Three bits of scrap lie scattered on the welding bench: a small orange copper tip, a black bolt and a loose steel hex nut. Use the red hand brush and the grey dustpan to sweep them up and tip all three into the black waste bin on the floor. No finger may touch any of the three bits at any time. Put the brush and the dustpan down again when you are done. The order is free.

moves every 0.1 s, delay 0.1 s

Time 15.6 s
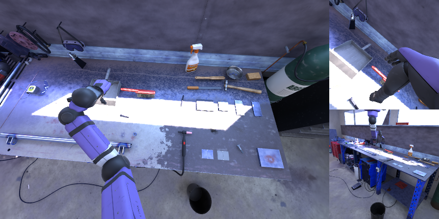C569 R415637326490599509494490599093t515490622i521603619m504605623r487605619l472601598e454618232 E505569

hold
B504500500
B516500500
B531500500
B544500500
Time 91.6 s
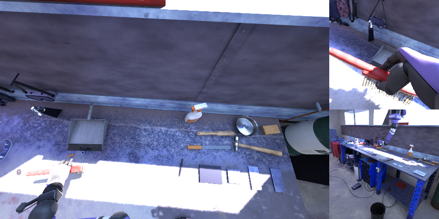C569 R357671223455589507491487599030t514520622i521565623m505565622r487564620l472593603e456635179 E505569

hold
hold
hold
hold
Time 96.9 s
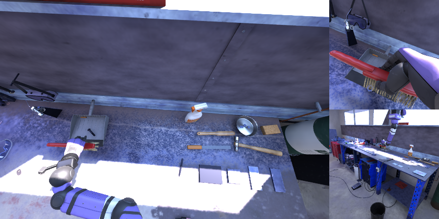C569 R368670257457589511499487599030t513520622i518565623m503564622r487563620l472593603e461637190 E505569

hold
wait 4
R496503495500499500500
R491508490500499501500
R485515483500499503500t506543481
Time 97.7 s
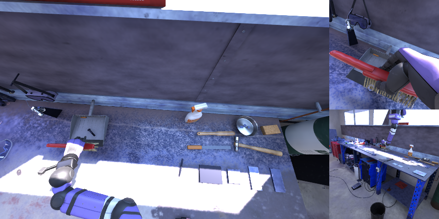C569 R367671256456589511498487599030t513520622i518565623m503564622r487563620l472593603e460637190 E505569

R480520479500499504500
R479524477500499504500
R481524480500499504500
R488526487500499503500
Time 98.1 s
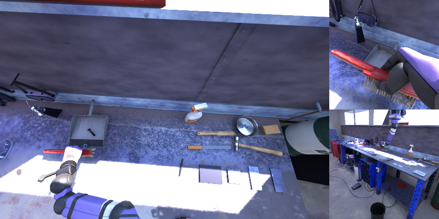C569 R358680247452587510498487599030t514520622i518565623m503564622r488563620l472593603e459637187 E505569

R495525495
R499519506
R500511516
R500504522501500500500
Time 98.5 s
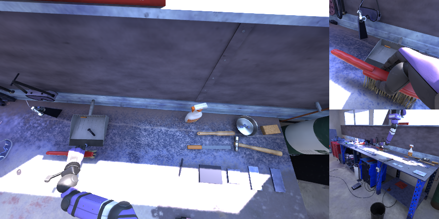C569 R356690246450586510497487599030t515520622i518565623m503564622r488563620l472593603e457636187 E505569

R501502522503500500500
R501501519506500500500
R501500517508500499500
R501499515509500499500t502543481i502475491r500497499
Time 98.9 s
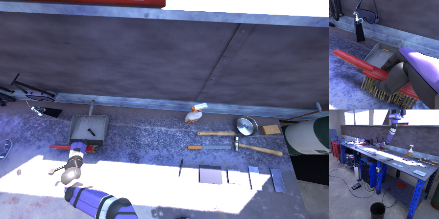C569 R356690255450585515497481598030t516520622i518565623m503563622r488562619l472593603e456635190 E505569

R501499515509500500500
R501499514503500500500
R500499514497500500500i499477492
R500499513493500500500
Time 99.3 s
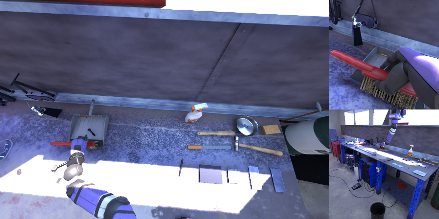C569 R356689261450584521497474597030t516519622i522565623m504564622r487562619l472593603e454634192 E505569

R501499511492500501500
R501499510491500501500
R501500510491500500500
R501500514493500500500
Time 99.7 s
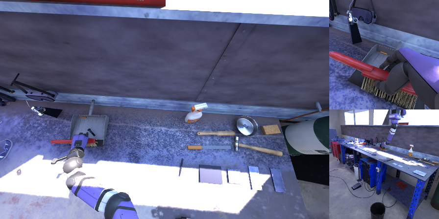C569 R356689266450586510497487599030t515519622i524565623m504564623r487563619l472593603e455634196 E505569

R501500519495500500500
R500500522
R500500522
R501501516503500500500
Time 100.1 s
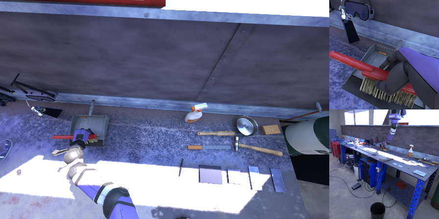C569 R356689273450586505497493600030t515520622i524564623m504564623r487563620l472593603e453632201 E505569

R500500511505500500500
R500501509505500500500
R500499510
R500489508
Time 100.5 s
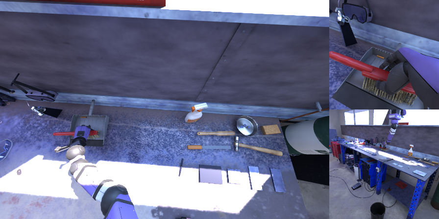C569 R356689279450586509497488599030t515520622i524564623m504564623r487563620l472593603e452630203 E505569

R500477505
R502466501t506543481m501487494r501493498
R508464497
R522472489
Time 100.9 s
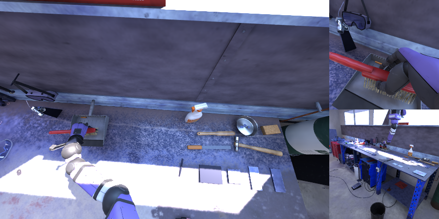C569 R357679280450586510497487599030t514520622i524564623m504565623r487564620l472593603e453631203 E505569

R534483484500501500500
R543493480500502500500
R543495480
R541497481500501500500
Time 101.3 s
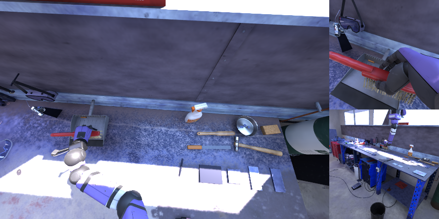C569 R372672273450586511499487599030t514520622i524564623m504564622r488564620l472593603e465638196 E505569

R537498483500501500500
R527498487
R518499491t507543481i496477492
R508498496500501500500
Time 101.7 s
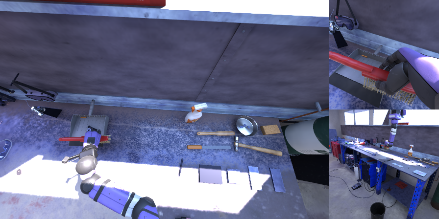C569 R386671267450586511500487599030t514520622i524564623m504564622r488564620l472593603e479642189 E505569

R503499499
hold
hold
hold
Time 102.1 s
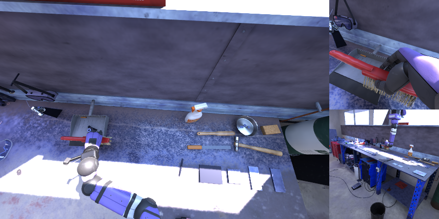C569 R388671266450586512501487599030t517520622i523565623m504564622r488562620l472593603e481643188 E505569

hold
R507500501
R516500502
R529501504
R538501505
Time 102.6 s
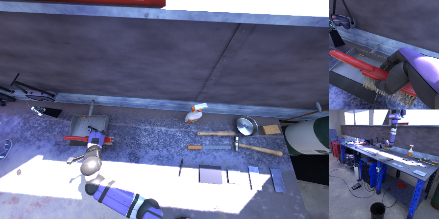C569 R392671267450586512501487599030t517520622i523565623m504564622r488562619l472593603e483643187 E505569

R548502506499500500500
R552502506
R553502507499500501500
R553502507
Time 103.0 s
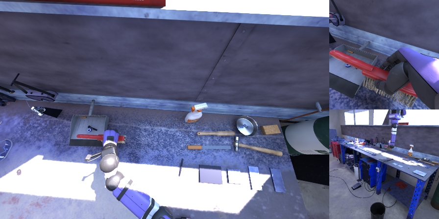C569 R413672269450586511501488599030t517520622i523565623m504564622r488562619l472593603e497644180 E505569

R553502507
R551502506
R548502506
R547502506499500501500t503543481i497475491
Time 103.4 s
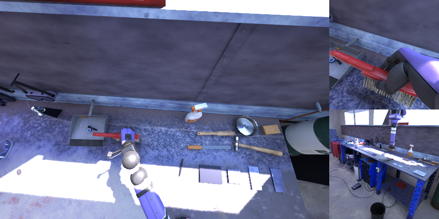C569 R435673272450586510501488599030t517520622i523565623m504564622r488562619l472593603e503643168 E505569

R544507505
R541513503
R535518500i504476493r500497499
R530521499
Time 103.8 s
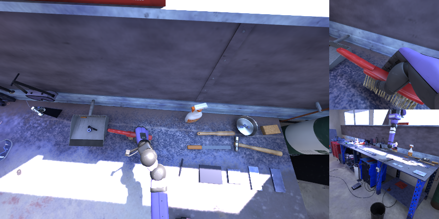C569 R454678274449585510501489599030t516520622i515565622m504563622r488561619l472593603e497642162 E505569

R523522499
R517521500
R511518500
R505515500
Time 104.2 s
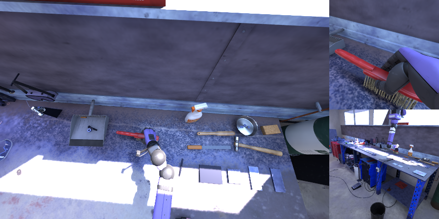C569 R463687274449585510501489599030t516520622i518565623m504563622r488561619l472593603e492642162 E505569

R501511500
R500508500t502543481i502475491
R500506500
hold
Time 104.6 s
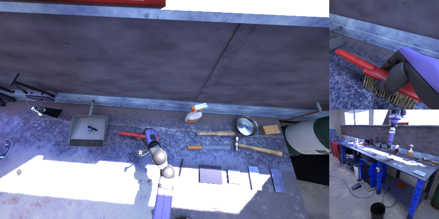C569 R464690274449585510501489599030t517520622i520565623m504563622r488561619l472593603e492642162 E505569

hold
R499503498t500539485i499477492m500489495
R498502498t499519495i500490497m500495498r500499500
Rt500499500i501500500m500501500r500501500
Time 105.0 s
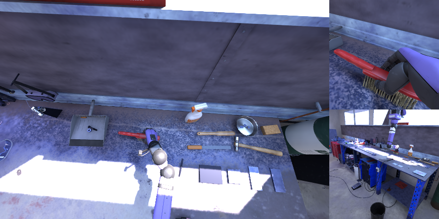C569 R464690274449585510501489599030t517520622i519565623m504564622r487561619l472593603e492642162 E505569

Rt501498500i501502500m500502500r500502500l500502499
Rt500498500i500503500m500503500r500503500l500503499
Rt500497499i500504500m500504500r500504500l500503498
Rt499494499i500510500m500511500r500510500l500506497
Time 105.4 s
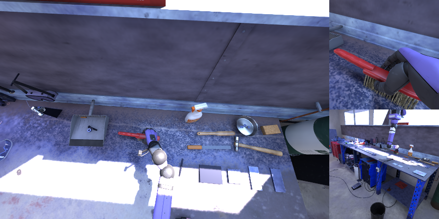C569 R464691274449586510501489599036t517517622i520569623m504566622r487563619l472596602e492642162 E505569

Rt498488500i500517501m500518501r500517501
Rt498492500i500516500m500517501r500516501l500504498
Rr500515500
Rt499500500m500505500r500509499
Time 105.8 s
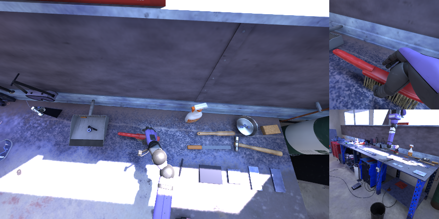C569 R464691274449586510501489599064t516507622i520586623m504585623r487581620l472601599e492642162 E505569

hold
hold
R500493500t500505500i501496500m500495500r500496500l500495502
R500485500l501492504
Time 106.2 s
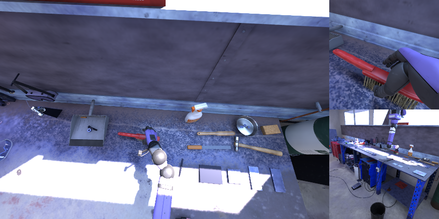C569 R464691274449586510501489599065t515507622i520588623m504587623r487587619l472601599e492642162 E505569

R500475500
R498468500500499500500t500501500i500498500l500496502
R489466499502496498500l500493503
R478468497504493497500l500492503
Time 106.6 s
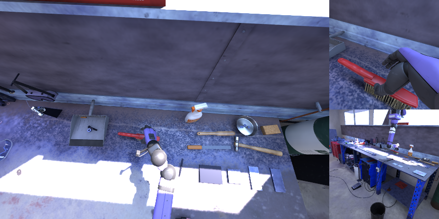C569 R463679274449586510500489599056t515512622i521583623m504583623r487583619l472593603e492642162 E505569

R467477495505489496500i500498500m500499500l500492503
R461486494506486495500t501511499i500493500m500496499
R457491494507485494500t500503500i500499500m500499500
R457493493508485494500t500499500i500502500m500501500
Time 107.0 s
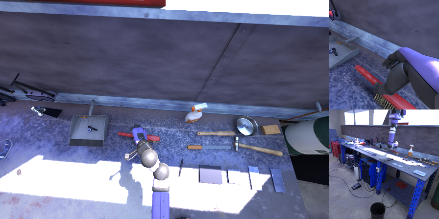C569 R448671271454589508482481597048t515516622i521579623m504580623r487583619l472584606e495642163 E505569

R457493494508485494500
R458492493507485494500
R457492494507485494500
R458493494507485494500
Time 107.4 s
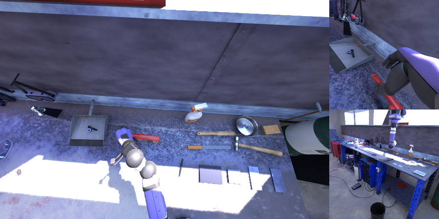C569 R430667268461592509459474587054t515513622i521582623m504582623r487583619l472584606e499643168 E505569

R462493494507486495500
R467494495506488496500
R476496496504492497500
R484497497503495498500
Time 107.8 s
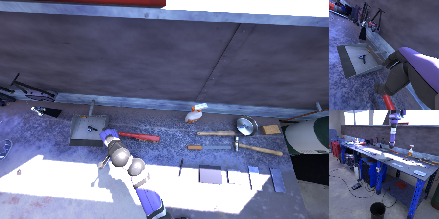C569 R415665266466593511441470575054t515513622i521582623m504582623r487583619l472584606e498644176 E505569

R493499498501497499500
hold
hold
hold
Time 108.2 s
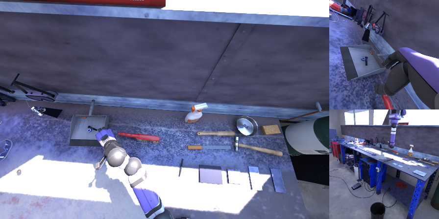C569 R412664266467594511438470573054t515513622i521582623m504582623r487583619l472584606e497644179 E505569

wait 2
B504500500
B516500500
B532500500
B544500500
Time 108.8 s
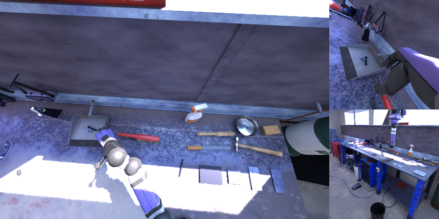C569 R412664265467594511438470573054t515513622i521582623m504582623r487583619l472584606e497644179 E505569

B546500500
B537500500
B521500500
hold
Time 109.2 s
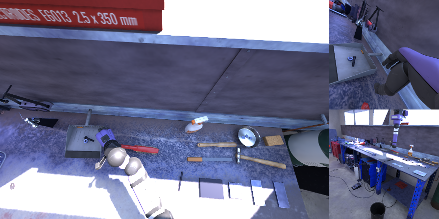C569 R412664266467594511438470573054t515513622i521582623m504582623r487583619l472584606e497644179 E505569

hold
R500500499
hold
hold
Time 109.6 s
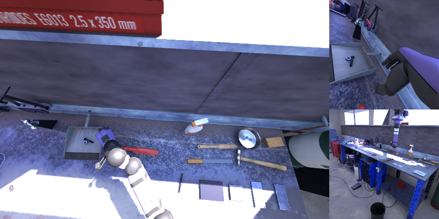C569 R412664265467594511438470573054t515513622i521582623m504582623r487583619l472584606e497644179 E505569

R499500500
R495501503501498499500
R490502506502496498500
R483504510504493497500
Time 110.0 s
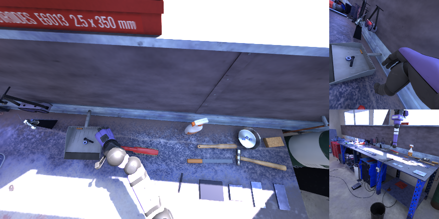C569 R411665266468594511437470571054t515513622i521582623m504582623r487583619l472584606e496644180 E505569

R476506512505490496500
R470508516506487495500
R467508519507486494500
R466508519507485494500
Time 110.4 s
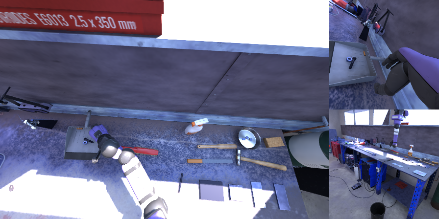C569 R400668272472595514424469558054t515513622i521582623m504582623r487583619l472584606e490644189 E505569

R465508519507485494500
R466509519507486494500
R466509519507486494500
R465509518507485495500
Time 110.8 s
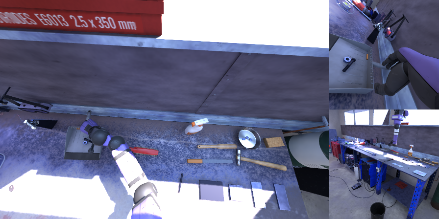C569 R385671281478596519411472537054t515513622i521582623m504582623r487583619l472584606e480640204 E505569

R465508519507485495500
R466508519507486494500
R467508518507486494500
R470508516507487495500
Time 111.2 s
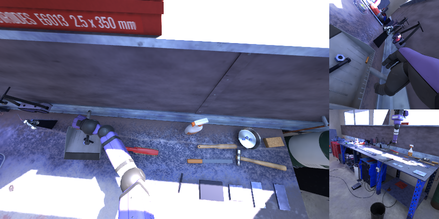C569 R370675289481595524404478514054t515513622i521582623m504582623r487583619l472584606e467632219 E505569

R475507514506489496500
R481505510504492497500
R487503507502495498500
R495502503501497499500
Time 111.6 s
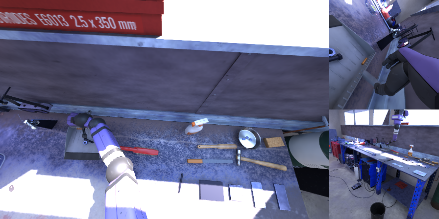C569 R360678295483594529402483498054t515513622i521582623m504582623r487583619l472584606e456620230 E505569

R499500501
hold
hold
R500506500500501499500
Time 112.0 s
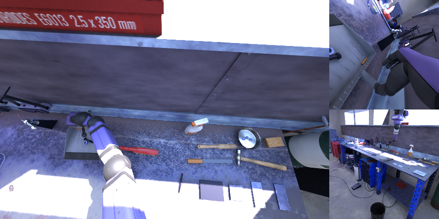C569 R360678295483594529402483496054t515513622i521582623m504582623r487583619l472584606e454618232 E505569

R500513500500501498500
R499517500500501498500
R499518501500501498500
R499518500
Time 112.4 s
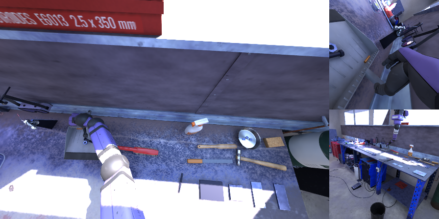C569 R360683295486595529401486497054t515513622i521582623m504582623r487583619l472584606e453617232 E505569

R500516500500501499500
R500513501
R500511500
R500509500
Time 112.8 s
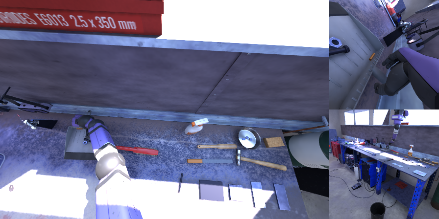C569 R359690295487595529401487498054t515513622i521582623m504582623r487583619l472584606e450613234 E505569

R500508500
R500504500
hold
R501501499
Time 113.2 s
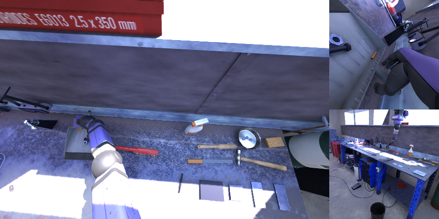C569 R359692296487595529401487498054t515513622i521582623m504582623r487583619l472584606e448610236 E505569

hold
hold
Rt500504500i500497500m500496500r500496500l500496501
Ri500496500m500495500r500495500l500495501
Rt500504500m500495500r500495500
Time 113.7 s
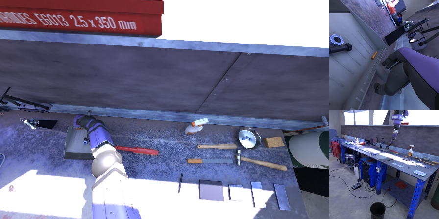C569 R359693295487595529401487498053t515513622i521582623m504581623r487583619l472583606e448610236 E505569

Ri500497500m500495500r500495500l501496501
Rt500502500i500496500m500495500r500495500
Ri500495500m500495500r500495500l500490501
Rt500502500i500494500m500495500r500495500l500495501
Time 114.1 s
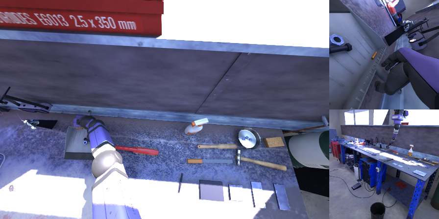C569 R359693295487595529401487498043t515517622i521577623m504574623r487576619l473577607e448610236 E505569

Rt500504500i500494500m500495500r500495500l500495500
Rt500504500i500494500m500495500r500495500l500497500
Rt500505500i500494500m500495500r500495500
Rt500505500i500494500m500495500r500495500l500495500
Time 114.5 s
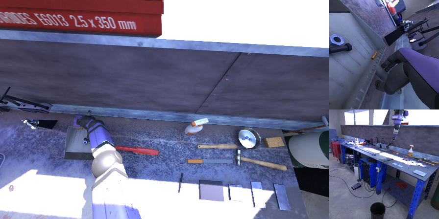C569 R359693295487595529401487498033t515521622i521569623m504568623r487570619l472570608e448610236 E505569

Rt499505500i500493499m500495500r500495500
Rt499505500i500494499m500495500r500495500l500495500
Rt500505500i500495499m500495500r500495500l500494500
Rt500502500i500502500m500497500r500495500l500494500
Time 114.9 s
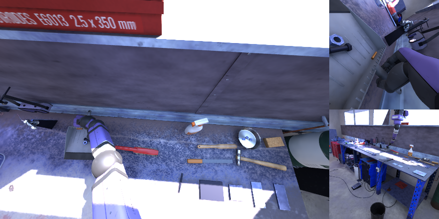C569 R359693295487595529401487498021t515526622i521562623m504562623r487563619l472565608e448610236 E505569

Rt502516495i499494499m500496498r500495500
Rt504531487i499485496m500492496r500495498
Rt506541478i499479493m500488494r501492497
Ri499479492r501491497
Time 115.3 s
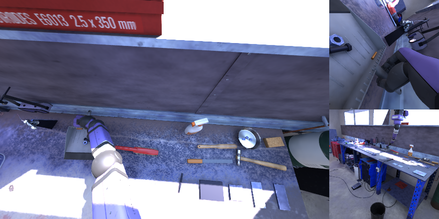C569 R359693295487595529401487498018t515528622i521561622m504561623r487561620l472559608e448610236 E505569

Rt506541478i499477492m501486494r501493497l500497500
Rr501492497
hold
Rt506541477r501493498
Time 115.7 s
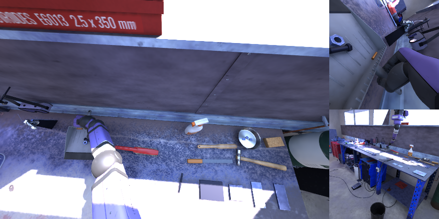C569 R359693295487595529401487498016t514529622i517560622m504560623r487560620l472556607e448610236 E505569

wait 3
R501500502
hold
hold
R503501498500503501500
R506501493500506501500
